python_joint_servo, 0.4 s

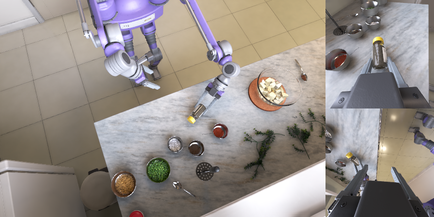R joints 3 34 84 30 86 84, 596 -92 199, 0 50 -87, -100 0 0, 70. L joints 6 61 101 50 70 -82, 755 91 34, 34 -68 -65, -89 -45 0, 42. Torso joints 305. Camera 994 -209 1008, -30 12 -95, 37 93 0
right.servo_j([0.056, 0.587, 1.472, 0.530, 1.501, 1.464])
right.gripper.move(0.070)
left.servo_j([0.108, 1.061, 1.756, 0.877, 1.226, -1.427])
left.gripper.move(0.042)
torso.move(0.305)

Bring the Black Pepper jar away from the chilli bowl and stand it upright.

right.servo_j([-0.034, 0.844, 1.463, 0.522, 1.457, 1.548])
left.servo_j([0.103, 1.068, 1.762, 0.894, 1.449, -1.615])
left.gripper.move(0.032)
